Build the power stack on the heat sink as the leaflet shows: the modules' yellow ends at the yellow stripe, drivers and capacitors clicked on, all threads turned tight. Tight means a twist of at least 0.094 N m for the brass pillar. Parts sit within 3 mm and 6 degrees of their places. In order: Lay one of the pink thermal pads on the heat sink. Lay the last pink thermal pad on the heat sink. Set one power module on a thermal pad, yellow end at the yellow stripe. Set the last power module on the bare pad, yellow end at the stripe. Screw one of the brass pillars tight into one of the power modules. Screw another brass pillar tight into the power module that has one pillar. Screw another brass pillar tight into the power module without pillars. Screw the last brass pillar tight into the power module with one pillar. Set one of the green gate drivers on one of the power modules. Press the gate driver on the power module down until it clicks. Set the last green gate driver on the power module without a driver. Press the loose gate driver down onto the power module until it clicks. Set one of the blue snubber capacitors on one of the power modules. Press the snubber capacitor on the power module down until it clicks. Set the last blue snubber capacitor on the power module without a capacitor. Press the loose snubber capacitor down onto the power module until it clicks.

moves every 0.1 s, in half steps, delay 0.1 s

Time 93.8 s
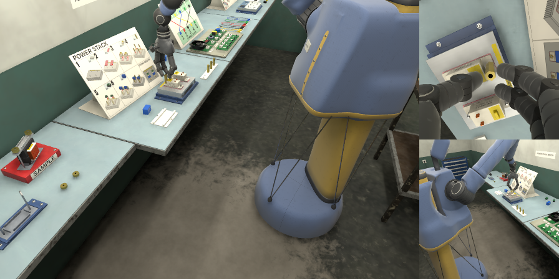C539 R448665577500600500431500572015t500481676i515518678m485518678e519522645

R502498498500508500500t500504500i500495500m500496500e487524518
R503498496500510500500t500501500i500495500m500496500e487524516
R503498496500512500500t500498500i500500499m500496500e485524516
R503498496500514500500t500498500i500500499m500495500
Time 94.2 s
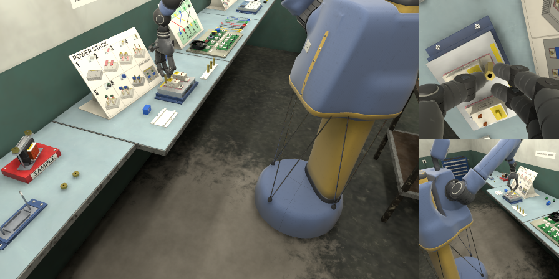C539 R448665578500600500436500577006t500485676i515514679m485513678e517526649

R503500496500516500500m500495500
R505498497500520500500t500503499i500498499m500499499
R505498497502528500500t500508497i500493498m500496498
R503498494502558500500t500510496i500491497m500495497
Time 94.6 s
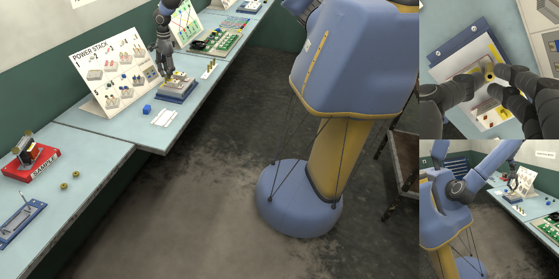C539 R448666577500600499444501583006t500483676i515514678m485508678e515528652

R503498492500586500500t500507498i500493498m500497499
R503498492500602500500i500492497m500498499
R501496492502604500500t500508497i500490496m500498499e481536515
R499498492502604500500t500511495i500489496m500496498e482534509
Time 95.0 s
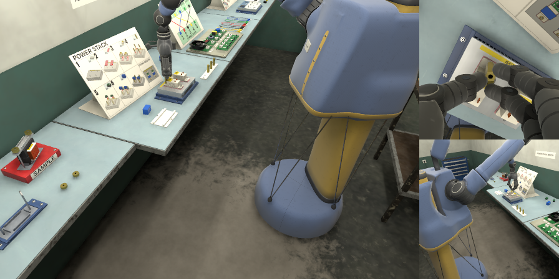C539 R448666576500600499497500600000t500486676i515513678m485505676e513534655

R497496491500604500500t500512494i500488495m500495498e484536512
R497496493500604500500t500514493i500485494m500494497e484538514
R497496495502606500500t500515493i500484493
R497496495502604500500i500483493m500495498
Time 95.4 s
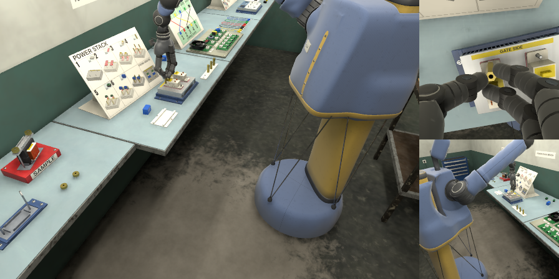C539 R447666575500600500566500575000t500487675i515514678m485501674e510541658

R496496497500604500500e484536510
R496496497500604500500
R496496499502606500500
R496496499502604500500e487534508
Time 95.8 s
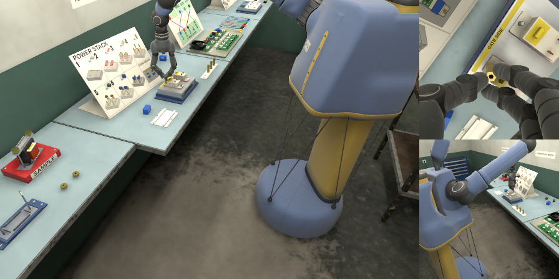C539 R446666575500600500600500509000t500488675i515514678m485500674e507547660

R496496501500604500500
R498496502500604500500e490530511
R497496504502604500500
R498496502502604500500
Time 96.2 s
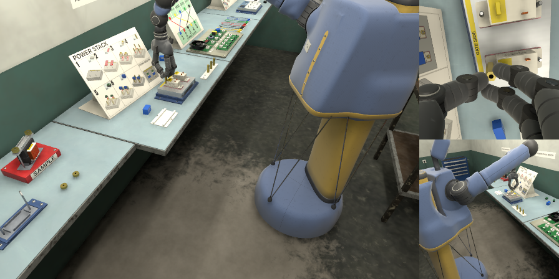C539 R445666576501600500579499439000t500488675i515514678m485500674e505554663

R499496504502604500500e492528511
R501496504502602500500
R502496502502600502500
R502496502500600502500e494528513
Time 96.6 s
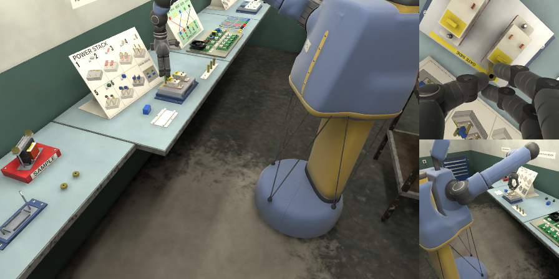C539 R445666577501600500516500401000t500488675i515514678m485500674e504559665

R503496505500600500500
R504496503500598500500e497516508
R504496503502594500500i500482492e502492498
R506496501502594500500e504490499
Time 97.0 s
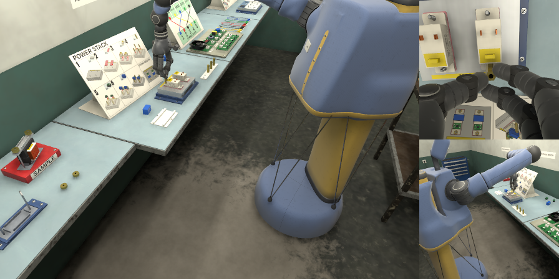C539 R445666578500600500447500415000t500488675i515513678m485500674e503563668

R506496501500596500500
R506496501500594500500e497518508
R504496499500580500500e502492500
R504496499502560500500e508466489
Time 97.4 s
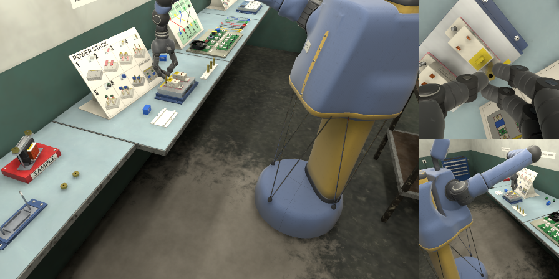C539 R446666578500600499406500467000t500487675i515513678m485500674e503564669

R504496499502532500500
R502496498500512500500
hold
Rt500513494i500484493m500497499
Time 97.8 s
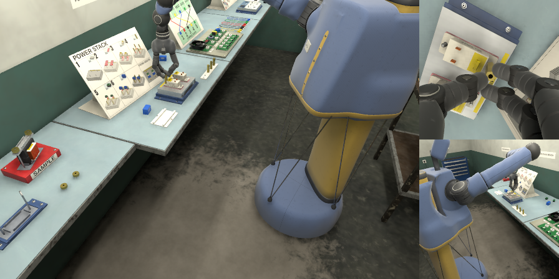C539 R447666578500600500400500495000t500487675i515513678m485499674e505559668

Rt500511496i500487495
R500496498500496500500t500504499i500496499m500499500e501488492
R500494500500494500500t500499500i500501500m500501500e506478491
R502494498502490500500t500498500i500502500m500502500e506476489
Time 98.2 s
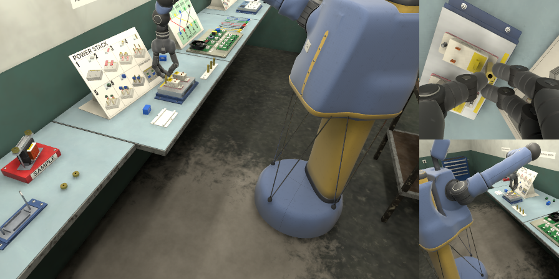C539 R447666578500600499400500495000t500487676i515513678m485499674e505558668

R502494498502488500500t500498499i500503499m500504499e506480491
R500494498500476500500t500497499i500504499m500505500
R500496500500462500500t500494500i500504500m500513503
R498496498500436500500t500496501m500514504
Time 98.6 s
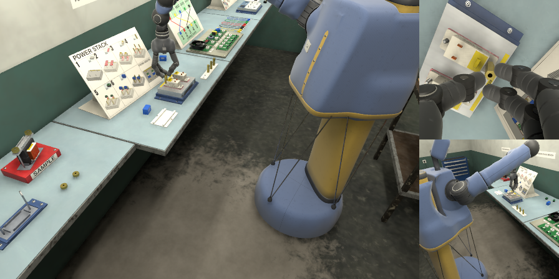C539 R446665578501600500401500485004t500483676i515516677m485503673e506553666

R497496495500412500500m500511503
R497498495500400500500m500507502
R499498496498400500500
R499496496498398500500e504478485
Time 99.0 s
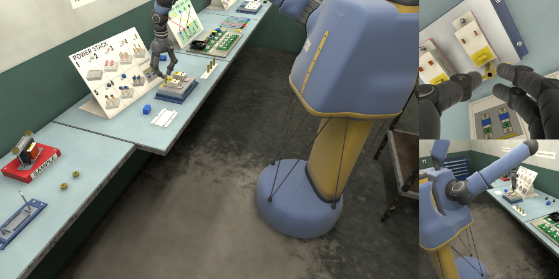C539 R445665578501600500425501434016t500479676i515519678m485517677e507551664

R497496493500396502500
R499496492500394502500m500501500e506472475
R502498490500394500500e506474475
R501496492500396500500e508472475
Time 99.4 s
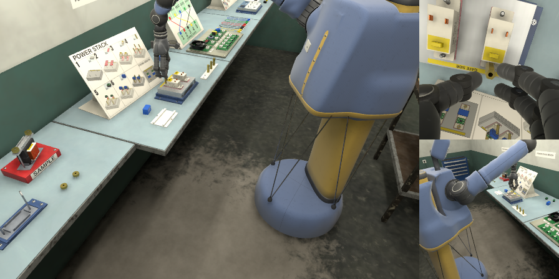C539 R445665577500600500490500400017t500479676i515519678m485518678e508545660

R503498492500394500500e508472477
R505496493498394500500e508472477
R505496493498394500500e510472477
R505496493500396502500e510472475
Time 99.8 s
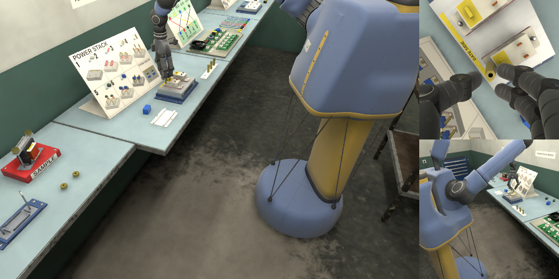C539 R445665576500600500554500416017t500479676i515519678m485519678e510538655

R507498493500396502500e510472473
R509496495500394500500e512470474
R511496498500394500500e514472474
R511496498498392500500e514470474
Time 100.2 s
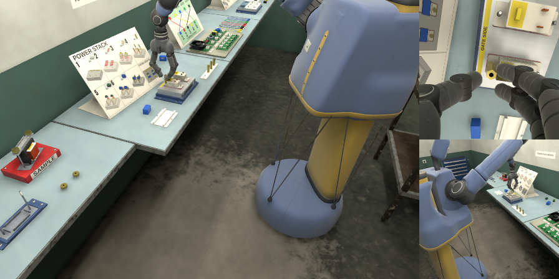C539 R446665575500600500599500485017t500479676i515519678m485519678e513531650

R508496499498390500500e515470472
R508496499498390500500e515470470
R508498501500390502500e517472470
R508496503500394502500e517472470
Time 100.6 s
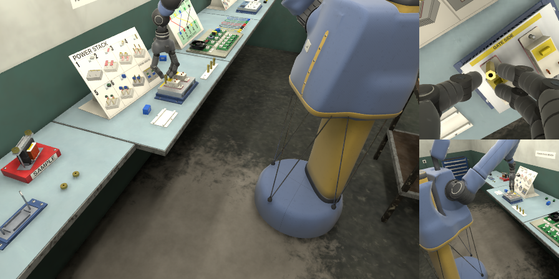C539 R447665575500600500580500560017t500479676i515519678m485519678e517523644

R508496503500398500500e509482481
R505496505498400500500e503496496
R503498505498402500500e497506506
R503500505500404500500e495508507
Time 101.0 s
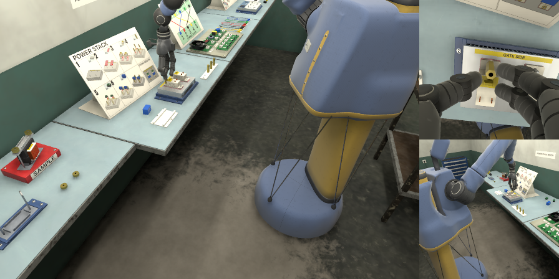C539 R448665576500600500518500598017t500479676i515519678m485519678e521518640

R501498504500404500500e493508505
R501498504500408500500e493510507
R502498502500422500500e489520519
R502498502500444500500e484526526
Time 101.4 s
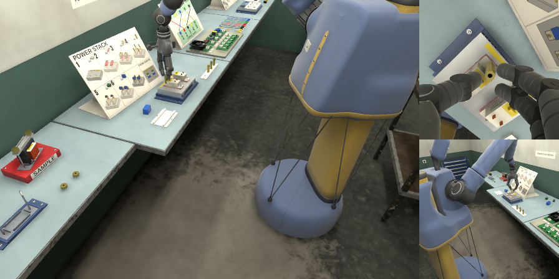C539 R448665577500600500458500591017t500479676i515519678m485519678e520519641

R500498502500470500500
hold
R503496496
hold
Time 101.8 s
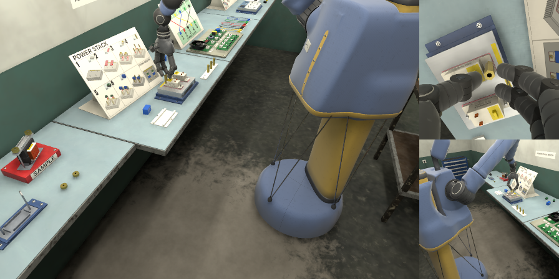C539 R448665578500600500430500571017t500479676i515519678m485519678e519521645

hold
Ri500499500m500499500
R502498498500502500500t500505500i500495500m500495500e490516511
R503498496500506500500e487524518
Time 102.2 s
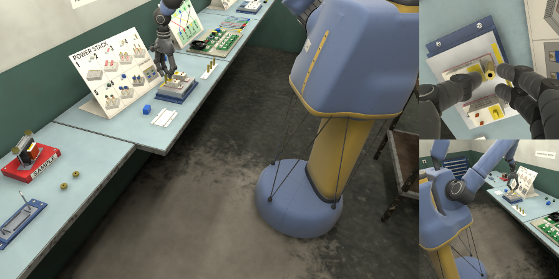C539 R448665578500600500430500572017t500479676i515519678m485519678e519521645

R502498498500508500500t500505500i500495500m500495500e485526520
R502498498500508500500t500505500i500499500m500495500e485526518
R503498496500510500500t500505500i500501500m500495500e485524516
R503500496500512500500t500499500m500495500e486526514
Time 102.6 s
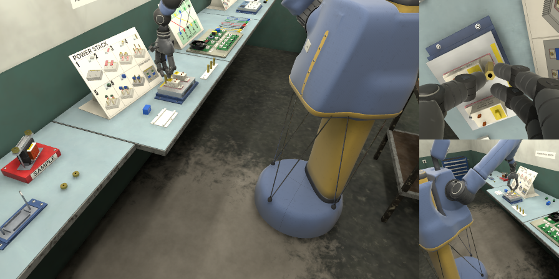C539 R448665577500600500434500575006t500485677i515515678m485512678e517525649

R502500498500514500500t500501500i500499500m500499500
R502500498500516500500t500508497i500493498m500496498
R502500498502520500500t500515493i500488495m500491495
R503500496502530500500t500520491i500485494m500488494
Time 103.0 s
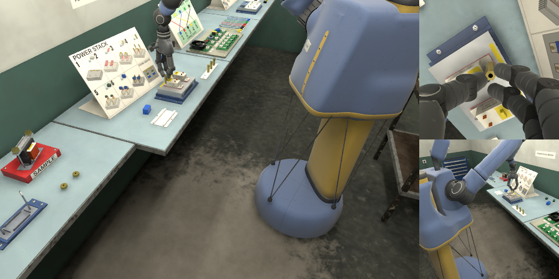C539 R448666577500600499443501582002t500487677i515515678m485508677e516528651

R501498494502558500500t500518491i500485494
R501498494500586500500t500517492i500484494
R501498494500602500500
R499498494502606500500t500516492
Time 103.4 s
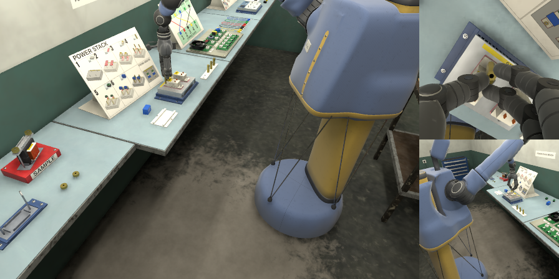C539 R448666576500600499486501599000t500489676i515515678m485501674e514532654

R499498494502606500500e482536511
R497498495502606500500
R497498495500606500500
R496498497500606500500e484536512
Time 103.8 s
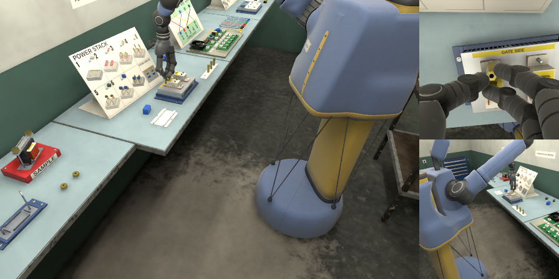C539 R447666575500600500558500581000t500489676i515515678m485501674e510539657

R496498497502606500500
R496498497502606500500
R496498499502606500500
R498498502500604500500e486534510
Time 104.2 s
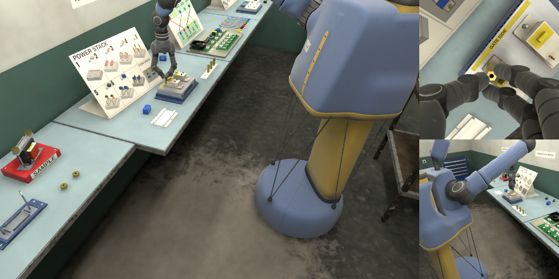C539 R446666575500600500598500518000t500489676i515515678m485501674e507546660

R498498502500604500500
R498496502500604500500
R497498504502604500500e489532508
R499498504502604500500
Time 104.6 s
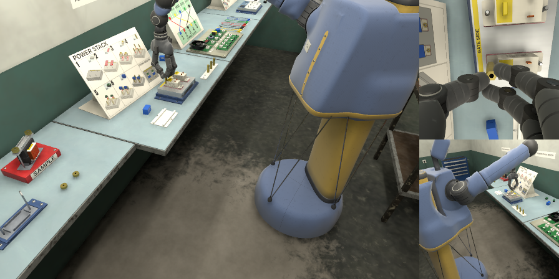C539 R445666575500600500589500455000t500489676i515515678m485501674e505553663

R500496502502604500500i500483493
R501498504500604500500e492528511
R501498504500602500500
R504496503502600500500
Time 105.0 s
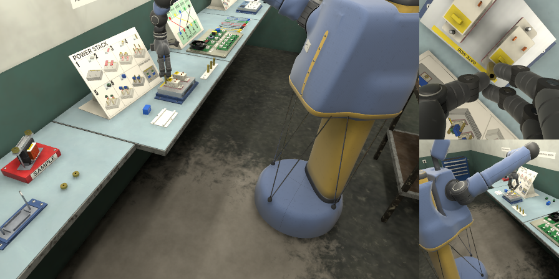C539 R444666577501600500525500403000t500489675i515515678m485501674e504558665

R504498503502600500500e493528509
R504496503502600500500
R504496503500598500500e497518508
R504498501500594500500e504494503
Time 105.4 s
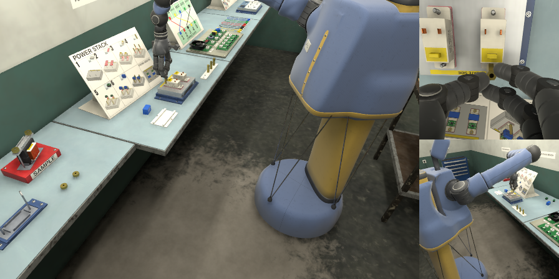C539 R445666578501600500455500411000t500489676i515515678m485501674e503563667

R506496501502592500500e504490501
R506496499502596500500
R504498499500596500500e497518508
R504496499500582502500e504492501
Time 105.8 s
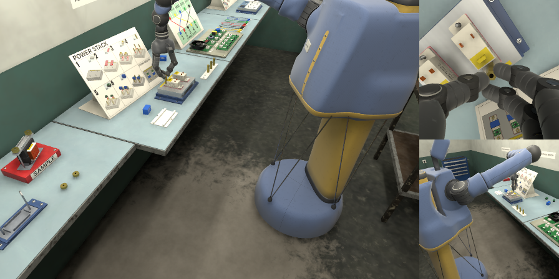C539 R446666578501600500409501459000t500489676i515514678m485501674e503563669

R504496499502560502500e507470491
R502496498502532500500e506474489
R500496498500512500500
hold
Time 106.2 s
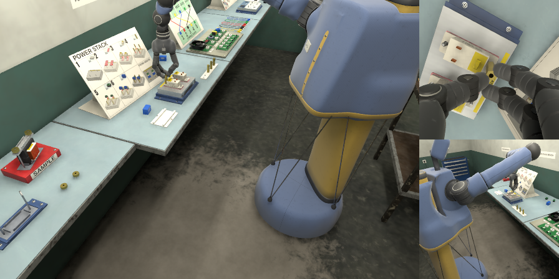C539 R447666578500600500400500494000t500489676i515514678m485501674e505559668

hold
R498496498500496500500t500512495i500487495m500497499e499492492
R498494498500494500500t500504498i500496498m500499499e504482490
R498492498500490500500t500499500i500501500m500501500e506476489
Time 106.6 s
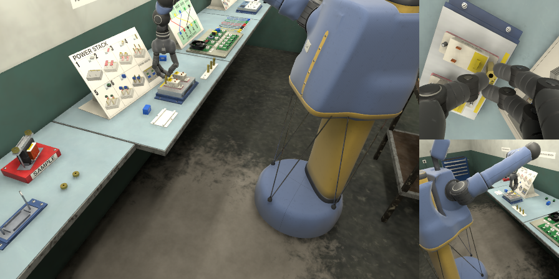C539 R447666578500600499400500495000t500488676i515514678m485501674e505558668

R500492498500486500500t500499500i500502500m500503500e506478491
R500492498500476500500t500498499i500503500m500504500e503484492
R500494498500462502500t500497499i500504500m500505500e498500498
R496496497500436502500t500494500i500505500m500511503
